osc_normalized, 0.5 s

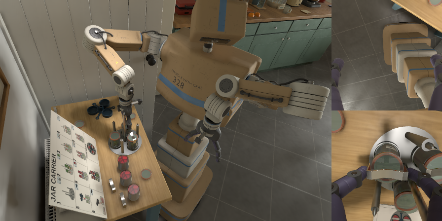R 286 -232 100, 0 0 -100, 43 90 0, 53, tips 0 -34 146, 0 35 146. L 295 196 273, 0 0 -100, -1 -100 0, 126, tips 0 75 146, 0 -74 147. Base. Camera 817 322 955, -61 -37 -70, -60 79 10

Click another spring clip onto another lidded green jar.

[-0.006, 0.006, -0.154, 0.000, 0.000, 0.000, 0.40, 0.000, 0.000, 0.000, 0.000, 0.000, 0.000, -0.005, 0.005, 0.001, 0.000, 0.000, 0.000, -1.00, 0.000, 0.000, 0.000, 0.000, 0.000, 0.000, 0.000, 0.000, 0.000]
